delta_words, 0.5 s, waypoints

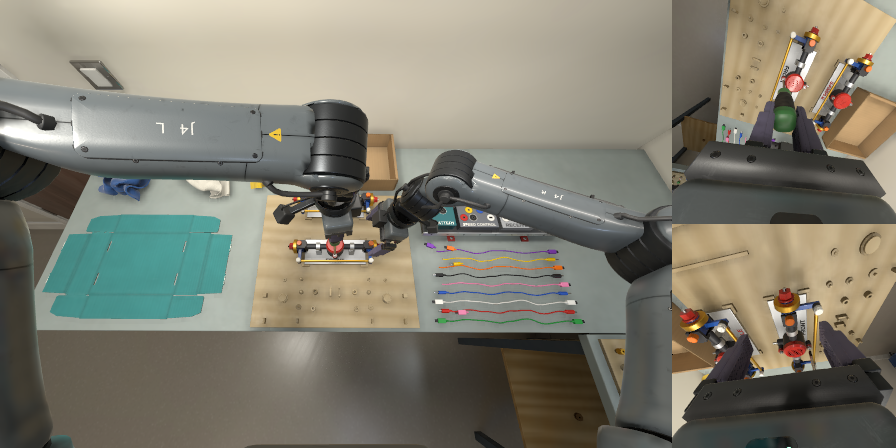R 102 629 247, -34 94 0, -1 0 -100, 94. L -2 487 205, 0 100 0, -16 0 99, 28. Base. Head 0 66. Camera 764, 0 91 41, 100 0 0

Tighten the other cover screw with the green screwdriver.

R right 0 L right 0 ccw 60 close 28 B500500500
